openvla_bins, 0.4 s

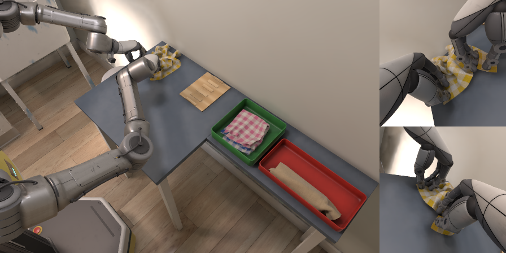R -169 -241 1327, 9 36 93, 9 -93 36, 9, tips 17 38 134, 25 63 136, 7 63 135, -11 64 131. L -231 -302 1373, 26 46 85, -79 61 -9, 9, tips 17 -39 135, 25 -64 135, 6 -64 135, -11 -65 131. Base. Camera 968, -7 -56 -83

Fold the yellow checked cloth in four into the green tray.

128 132 125 128 129 132 43 128 128 128 128 128 128 128 128 128 128 128 128 126 130 127 128 128 128 43 128 130 127 128 128 128 128 128 128 128 128 128 128 128 128
